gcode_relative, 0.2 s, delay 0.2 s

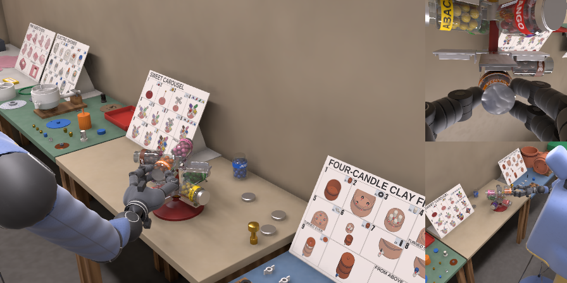R 613 -354 187, 73 69 2, -69 73 0, 30, tips 0 -26 176, 15 26 178, -15 27 178. Base. Camera -6 -1582 899, 50 76 -41, 82 -57 -5

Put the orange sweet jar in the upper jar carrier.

G91 G1 X1.1 Y1.5 Z-3.1 A0.0 B0.0 C0.0 S15.3
M100 (thumb) 0.0 -7.4 2.7
M100 (index) 0.0 8.9 3.9
M100 (middle) 0.0 7.9 3.9
